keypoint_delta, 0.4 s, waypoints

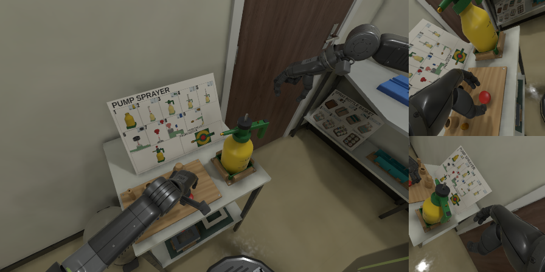R 293 402 525, 0 100 0, -86 0 50, 52, tips 15 13 124, 24 80 126, 7 81 126, -10 41 66, -21 39 60. L -34 643 283, 0 100 0, -35 0 -94, 49, tips 15 -15 124, 24 -79 125, 6 -79 126, -10 -40 66, -22 -39 60. Base. Camera 703, 3 76 64, 100 -3 0

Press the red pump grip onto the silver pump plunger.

R500500500480500512520500489t500512500i500488500m500487500l500500500 L499519499t500500500i500500500m500500499r500500499l500500500 B500500500
